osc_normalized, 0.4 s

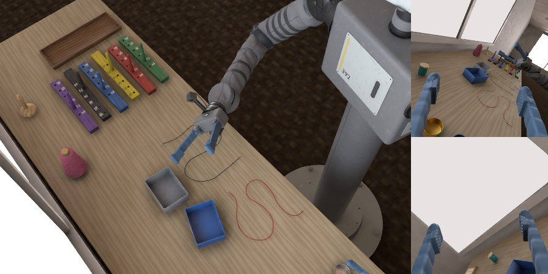R 572 -89 1022, 75 63 22, 60 -48 -64, 124. L 420 404 985, 56 -83 -7, -78 -55 29, 124. Camera 767 508 2149, -19 -48 -86, -89 46 -6

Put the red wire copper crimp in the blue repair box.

[-0.101, 0.586, -0.190, -0.106, 0.349, -0.031, -1.00, 0.000, 0.000, 0.000, 0.000, 0.000, 0.000, -1.00]
